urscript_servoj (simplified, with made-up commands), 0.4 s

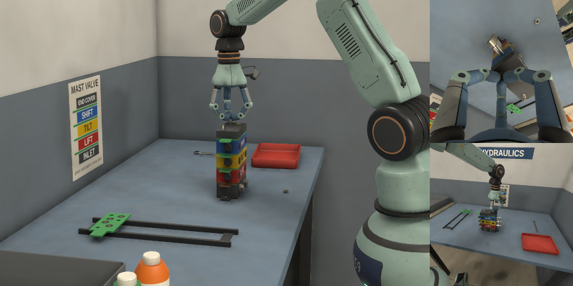R joints 61 22 90 10 67 -152, 246 -436 188, -1 4 -100, 6 100 4, 7, tips 0 -11 133, 11 6 133, -9 6 133. Torso joints 199. Base. Camera 583 1232 505, -17 -96 -22, -98 17 0
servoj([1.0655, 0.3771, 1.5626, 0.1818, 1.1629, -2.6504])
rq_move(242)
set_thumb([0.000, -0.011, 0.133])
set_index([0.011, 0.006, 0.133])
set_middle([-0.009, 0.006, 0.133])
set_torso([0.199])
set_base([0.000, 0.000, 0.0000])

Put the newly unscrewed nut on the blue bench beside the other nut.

servoj([1.0710, 0.3564, 1.5311, 0.1749, 1.2135, -2.6490])
rq_move(255)
set_thumb([0.000, 0.002, 0.122])
set_index([-0.008, -0.005, 0.115])
set_middle([0.009, -0.005, 0.116])
set_base([0.000, 0.000, -0.0001])
